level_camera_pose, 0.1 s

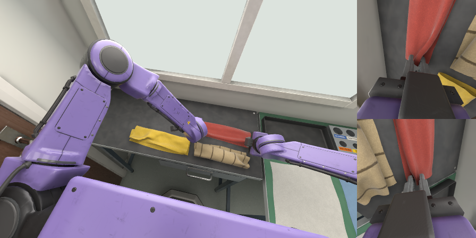R 333 648 276, 10 88 46, 19 -47 86, 17. L 82 649 357, 12 84 52, -19 54 -82, 17. Base. Head 12 58. Camera 1477, 0 85 53, 100 0 0
R583662319510588546519453586017 L521662339512584552481554418017 B500500500 E500500

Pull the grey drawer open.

L520662339
